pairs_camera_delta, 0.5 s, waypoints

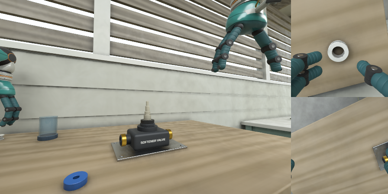R 253 -79 289, 0 100 -5, -100 -1 -4, 126, tips 0 -75 146, 12 74 147, -12 74 147. L -530 88 415, 0 100 -6, -100 0 -4, 49, tips 0 34 145, 12 -33 146, -12 -33 146. Base. Camera 981, 0 -100 5

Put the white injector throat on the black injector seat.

R: position x=+0 y=+0 z=+0 index index_x=+0 index_y=+0 index_z=+0 middle middle_x=+0 middle_y=+0 middle_z=+0 | L: position x=-1 y=+39 z=-6 rotation rx=+0.0 ry=+0.3 rz=+0.1 grip=+1 thumb thumb_x=+0 thumb_y=+0 thumb_z=+0 index index_x=+0 index_y=+0 index_z=+0 middle middle_x=+0 middle_y=+0 middle_z=+0 | base forward=+0 left=+0 turn_left=+0.0
